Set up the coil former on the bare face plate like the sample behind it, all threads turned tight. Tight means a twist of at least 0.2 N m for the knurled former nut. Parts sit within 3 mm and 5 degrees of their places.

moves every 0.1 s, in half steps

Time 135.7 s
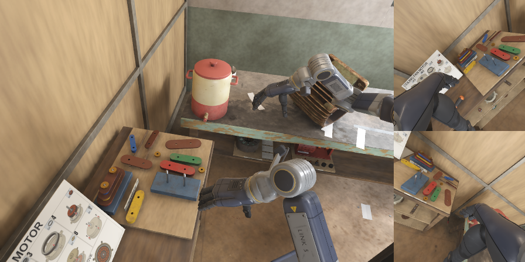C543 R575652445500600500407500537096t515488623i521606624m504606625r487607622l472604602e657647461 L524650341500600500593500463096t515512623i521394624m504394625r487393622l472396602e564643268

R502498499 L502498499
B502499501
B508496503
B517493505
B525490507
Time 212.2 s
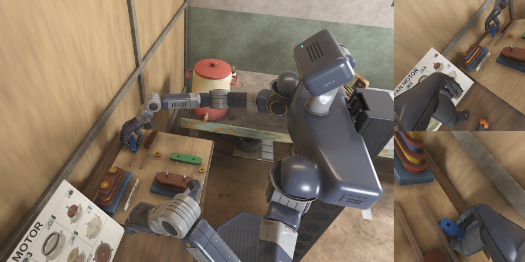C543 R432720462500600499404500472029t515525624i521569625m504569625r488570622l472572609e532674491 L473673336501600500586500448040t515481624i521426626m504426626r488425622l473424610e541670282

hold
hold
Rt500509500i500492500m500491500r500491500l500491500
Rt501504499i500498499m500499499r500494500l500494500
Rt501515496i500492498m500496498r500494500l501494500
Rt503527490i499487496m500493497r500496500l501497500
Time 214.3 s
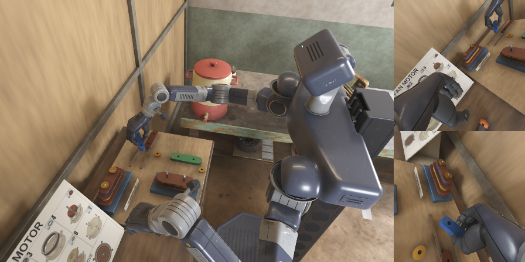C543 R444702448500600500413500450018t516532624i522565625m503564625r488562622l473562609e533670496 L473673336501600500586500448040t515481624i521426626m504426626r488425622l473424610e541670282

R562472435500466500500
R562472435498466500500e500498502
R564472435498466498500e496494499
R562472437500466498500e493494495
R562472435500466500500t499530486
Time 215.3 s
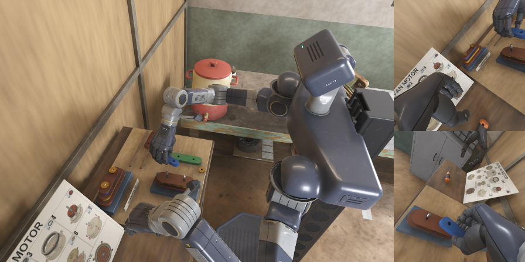C543 R478687412500600500462500407018t515531623i522565625m503564625r488562622l473562609e529668492 L473673336501600500586500448040t515481624i521426626m504426626r488425622l473424610e540670282

R543498458500478500500
R538508465500484500500
R533516471500486498500
R525516478500490498500
R515508488
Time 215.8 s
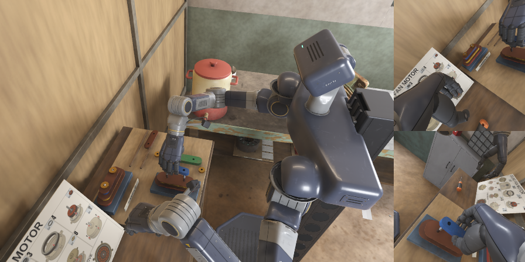C543 R488690402501600501478501402018t515531623i522565625m503564625r488562622l473562609e527670488 L473673336501600500586500448040t515481624i521426626m504426626r488425622l473424610e540670282

R506502497498498500500
Rt499530487m501491496
hold
hold
R500502502498496502500
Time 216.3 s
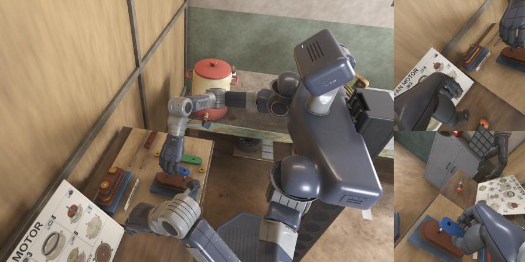C543 R488690402501600500478500402018t515531624i522565625m504564625r488563622l473562609e528670488 L473673336501600500586500448040t515481624i521426626m504426626r488425622l473424610e540670282

R501504504496492503500
R501506506494490501500
R501506504494490501500
R503508504496492501500
R502508502
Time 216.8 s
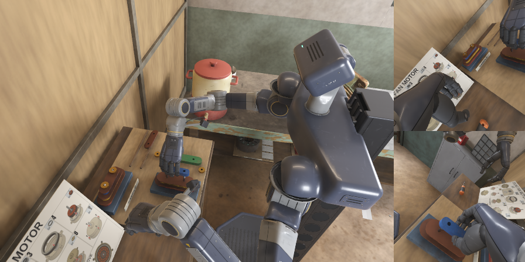C543 R487693403500600495487496401018t515531624i522565625m504564625r488563622l473562609e529673488 L473673336501600500586500448040t515481624i521426626m504426626r488425622l473424610e540670282

R502506502
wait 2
R502498502
hold
R502502502502502500500
R502506502
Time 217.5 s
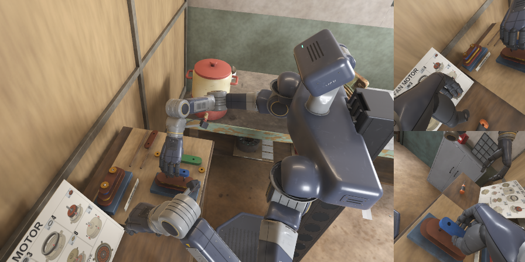C543 R487694403500600496486496401018t515531624i522565625m504564625r488563622l473562609e529674488 L473673336501600500586500448040t515481624i521426626m504426626r488425622l473424610e540670282

R504506499
R504508499
R502510502
R503510504
R502508502
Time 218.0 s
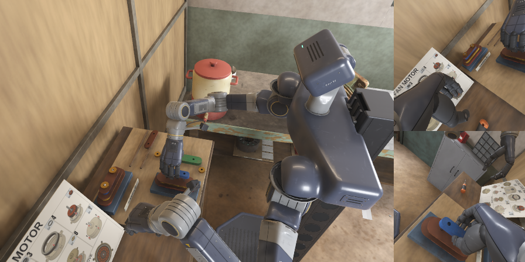C543 R487696403500600496486497401018t515531624i522565625m504564625r488563622l473562609e530675488 L473673336501600500586500448040t515481624i521426626m504426626r488425622l473424610e540670282

R502508502
R502510502
R502510502
R502508502
R502506502e501498504
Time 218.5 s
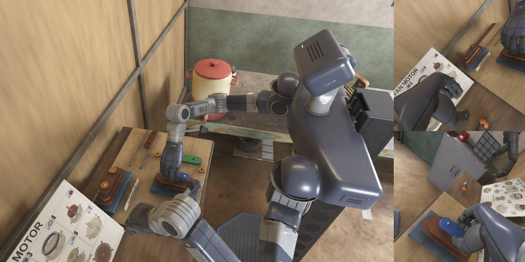C543 R487699403500600497486497401018t515531624i522565625m504564625r488563622l473562609e531677488 L473673336501600500586500448040t515481624i521426626m504426626r488425622l473424610e540670282

R502504502
hold
hold
R502508502
R504516501
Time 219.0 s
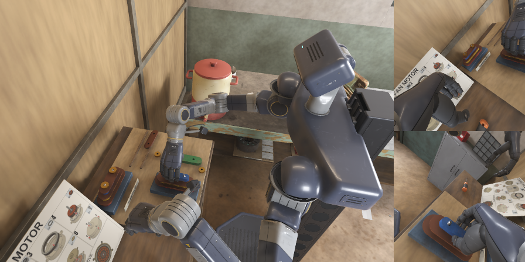C543 R487701403500600497486497401018t515531624i522565625m504564625r488563622l473562609e531677488 L473673336501600500586500448040t515481624i521426626m504426626r488425622l473424610e540670282

R504516501
R502512502
Rt498530488m501490496r501494498
hold
R502500502
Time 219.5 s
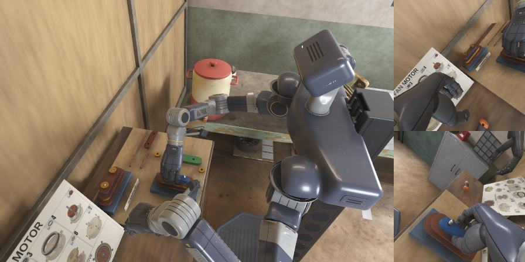C543 R487703402500600497486497401018t515531624i522564625m505564625r488563622l473562609e532679488 L473673336501600501586500448040t515481624i521426626m504426626r488425622l473424610e540670282

hold
Rt499523491i499486495m500493497r500496498
Rt499508498i499495499m500497499r500498500
Rt500499500i500501500m500501500r500501500l500501500
Rt500498500i500502500m500502500r500502500l500503500
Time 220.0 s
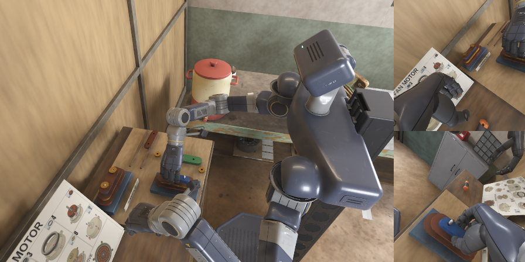C543 R487703403500600497486497401021t515529624i521566625m505565625r488564622l473563609e532679488 L473673336501600500586500448040t515481624i521426626m504426626r488425622l473424610e540670282

Rt500497500i501503500m500503500r500503500l500504500
Rt500497500i500503500m500503500r500504500l500504500
hold
Rt500497500i500500499m501500500
Ri500499500m500499500
Rt500498500r500501500l500502500
R502496502m499501500l500505500
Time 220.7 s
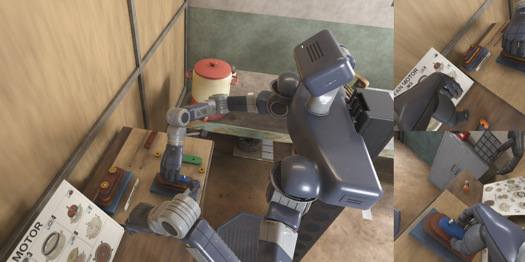C543 R487704403500600497486497401028t515525624i522568625m505567625r488568622l472567609e532679488 L473673336501600500586500448040t515481624i521426626m504426626r488425622l473424610e540670282

R502482502r500501500l500504500
R502466500
R502456500i499501500
R502454502
R502460502
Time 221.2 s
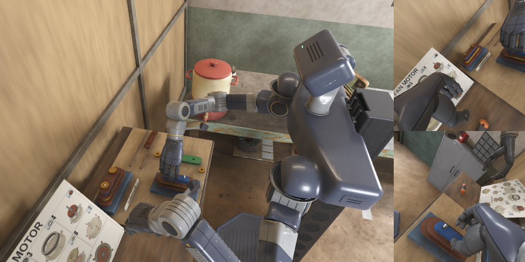C543 R487696402500600496486496401029t515525624i521569625m504569625r488569622l472571609e530675488 L473673336501600500586500448040t515481624i521426626m504426626r488425622l473424610e540670282

R504470501
R502482502
hold
R502500502
Re501494504
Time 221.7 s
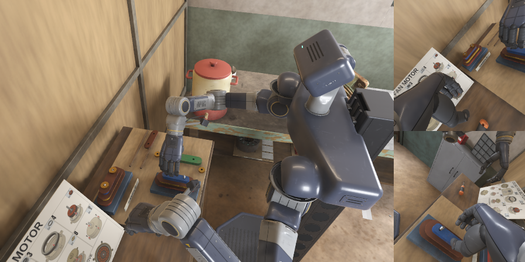C543 R487691403500600497486497401029t515525624i521569625m504569625r488569622l472571609e528672488 L473673336501600500586500448040t515481624i521426626m504426626r488425622l473424610e540670282

hold
hold
hold
Rt515507500i501511501m500505502r500501500
Rt539524493i503536497m499523505r499512502l499504500
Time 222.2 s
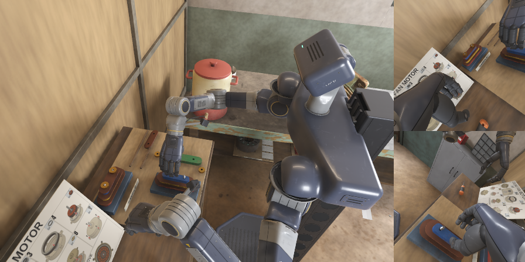C543 R487691403500600497486497401031t523528624i521575626m504572626r488570622l472571609e528672488 L473673336501600500586500448040t515481624i521426626m504426626r488425622l473424610e541670282

Rt550543478i504555486m499555498r498534501l495515498
Rt536557462i505559473m500569482r496559488l490538488
Rt503559455i503535479m501556475r496556479l490542481
Rt493538469i501515488m501526483
Rt490519484i500505495m501510491r499514489l498513489
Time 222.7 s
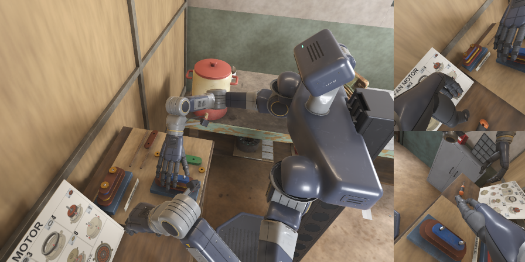C543 R487691403500600497486497401028t562600576i526638602m504647608r483638605l461617592e528672488 L473673336501600500586500448040t515481624i521426626m504426626r488425622l473424610e541670282

Rt495503498i497494506m500497503r500506494l499506494
Rt496487509i491463524m499460519r501482511l500496503
Rt489472514i490430527m500412505r504429513l505460515
Rt478459509i495421515m502406468r506404480l514425498
Rt468457497i499447502m502440450r506426453l515430470
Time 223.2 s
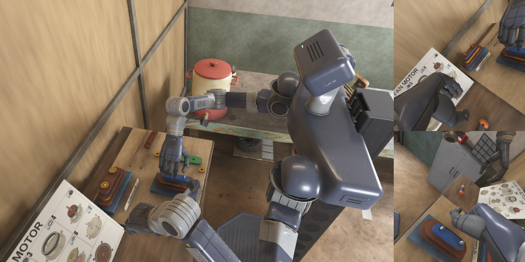C543 R487691403500600497486497401000t542570588i516564628m505552599r488553603l473561599e528672488 L473673336501600500586500448040t515481624i521426626m504426626r488425622l473424610e541670282

Rt475468493i501477497m502480462r503470453l505460460
Rt487483495l505490471
Ri501494498r500500492
R501498504500502500500t497497499r500500497l501500495
R491498521502506500500
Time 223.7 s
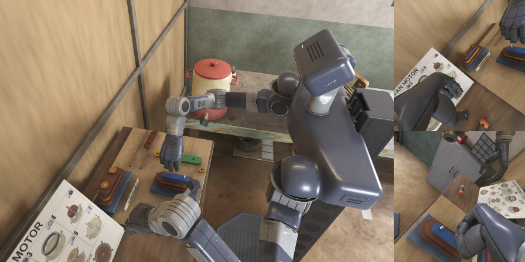C543 R487691403500600497485497401000t523545581i517548624m506543575r490540566l477538560e528672488 L473673336501600500586500448040t515481624i521426626m504426626r488425622l473424610e541670282

R477496543502512500500i500498500
R466496565504518499500i500498500
R460496578506522497500i500499500
R455494585504524497500
R453494585504524497500i500501500e514482528
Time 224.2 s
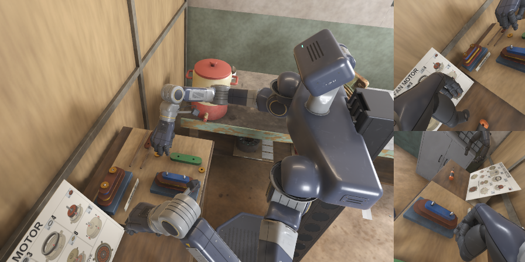C543 R476690423502600500466501406000t521544581i517547624m506543575r490540566l478538560e532670495 L473673336501600500586500448040t515481624i521426626m504426626r488425622l473424610e540670282

R453494587506524497500
R453494587506526497500
R453494585506526497500
R453494585506524497500i500502501
R453494587506524499500
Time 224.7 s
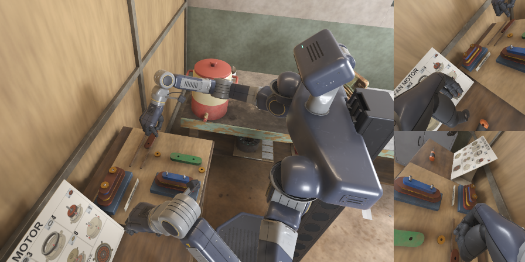C543 R462688447506600504445507417000t521544580i518546624m506543575r490540566l478538560e534665500 L473673336501600500586500448040t515481624i521426626m504426626r488425622l473424610e541670282

R453494587506524499500e499474508
R453496587506524497500e495468505
R453502585506526497500
R457522574506528499500
R466544563506528499500
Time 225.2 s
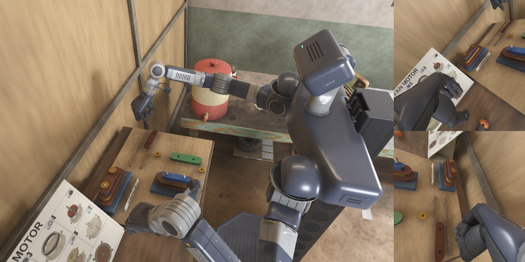C543 R450690468509599507428512432000t521544580i518547624m506543575r490540566l478538560e533659501 L473673336501600500586500448040t515481624i521426626m504426626r488425622l473424610e541670282

R481568539506522497500
R492578515506518499500
R498566502504512499500e510526499
R502544500502508500500
R504520499
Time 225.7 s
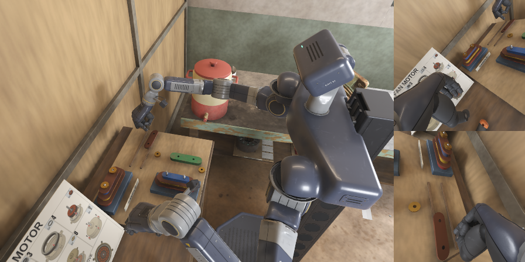C543 R447708473513599509418516445000t521544580i518547624m506543575r490540566l478538560e535665500 L473673336501600500586500448040t515481624i521426626m504426626r488425622l473424610e541670282

R504506499
hold
R502498500
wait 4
R502498500
hold
hold
R502520500
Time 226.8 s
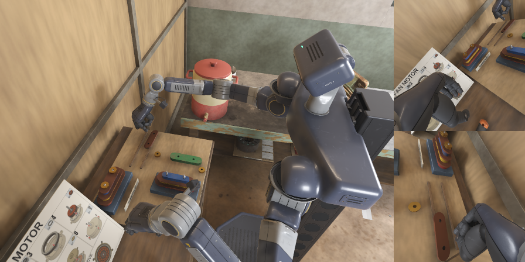C543 R447708473513599509418515445000t521544580i518547624m506543575r490540566l478538560e535666500 L473673336501600500586500448040t515481624i521426626m504426626r488425622l473424610e540670282

R502540500
R502544500498500500500
R500538500
R502526500
R502516500
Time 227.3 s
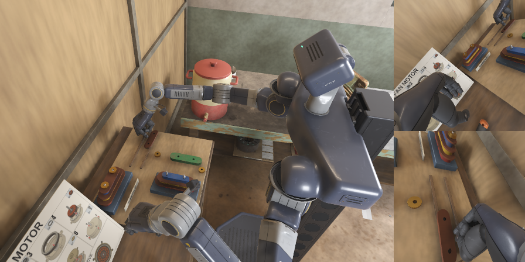C543 R446718473513599508418515445000t521544580i518547624m506543575r490540566l478538560e536671498 L473673336501600500586500448040t515481624i521426626m504426626r488425622l473424610e540670282

R504512501
R506510501
R508504499
R510502499i499501500
R512502498
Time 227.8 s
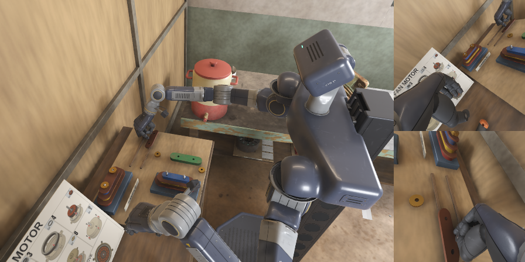C543 R447720473512599508418515445000t521544580i518547624m506543575r490540566l478538560e537673499 L473673336501600500586500448040t515481624i521426626m504426626r488425622l473424610e541670282

R512502498
R508500499
hold
R504500501i499503501
hold
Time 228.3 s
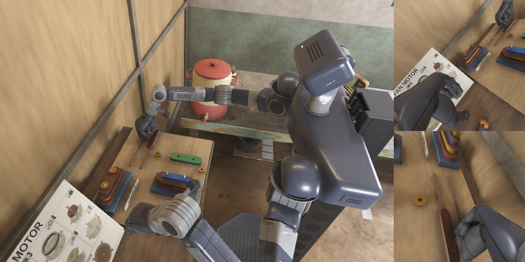C543 R449721472512599508418515445000t521544580i517546624m506543575r490540566l478538560e538673499 L473673336501600500586500448040t515481624i521426626m504426626r488425622l473424610e540670282

R502498502i499504501
R498492502i499504501
R496484503
R498468500500502502500i499503501
R504456497500506502500i500502501e499480510
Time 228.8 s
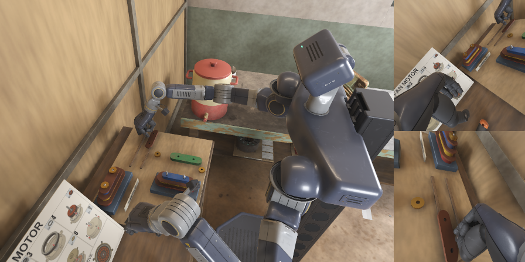C543 R448716472512599508417515446000t521544580i517548625m506543575r490540566l478538560e537672499 L473673336501600500586500448040t515481624i521426626m504426626r488425622l473424610e540670282

R508464497499518504500i500501500e510486517
R510478499499528506500
R512488498499534506500
R512490496499534506500 L502500502
R510488497499534506500
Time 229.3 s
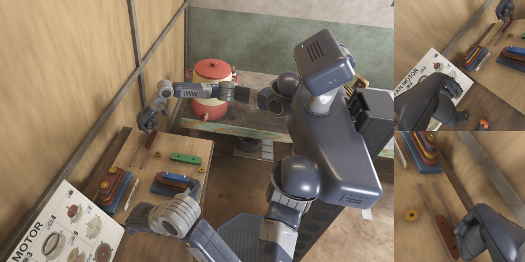C543 R450710471508600504405509471000t521544580i517548624m506543575r490540566l478538560e542671504 L473673336501600500586500448040t515481624i521426626m504426626r488425622l473424610e541670282

R512488496499534506500
R511488494499534506500
R511488494499534506500
R512488496499536506500e504500503
R512490496499534506500e502500502
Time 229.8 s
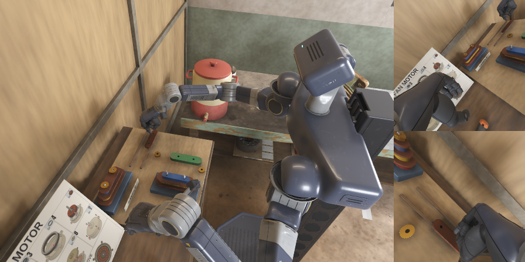C543 R453707470503600501400503504000t521544580i517548624m506543575r490540566l478538560e545673506 L473673336501600500586500448040t515481624i521426626m504426626r488425622l473424610e541670282

R512490496499532504500e498502498
R512492496499528504500e496502497
R508492497499520504500
R506494497500514502500
R504498499500508500500
